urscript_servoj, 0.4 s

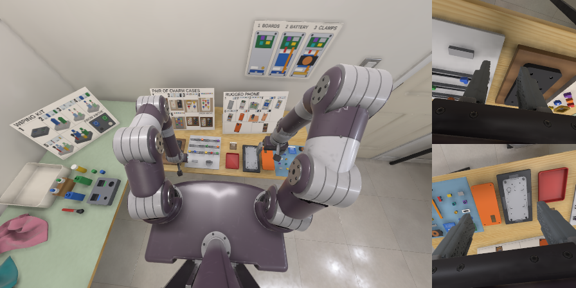R joints 11 14 29 121 0 16 -11, 336 -241 1050, 0 0 -100, 0 100 0, 94. L joints 9 44 49 103 2 -33 -7, 348 237 864, 29 6 -96, -6 100 4, 41. Torso joints 853. Base. Camera 8 4 1710, 48 3 -88, 6 -100 0
servoj([0.1893, 0.2368, 0.5032, 2.1157, -0.0031, 0.2866, -0.1861]) # right
rq_move(0) # right
servoj([0.1548, 0.7609, 0.8629, 1.7956, 0.0290, -0.5761, -0.1242]) # left
rq_move(143) # left
set_torso([0.853])
set_base([0.000, 0.000, 0.0000])

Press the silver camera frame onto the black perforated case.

servoj([0.1901, 0.2135, 0.5104, 2.1120, 0.0004, 0.3061, -0.1906]) # right
servoj([-0.2018, 0.8577, 0.8547, 1.8785, 0.0013, -0.9024, 0.2853]) # left
set_torso([0.847])
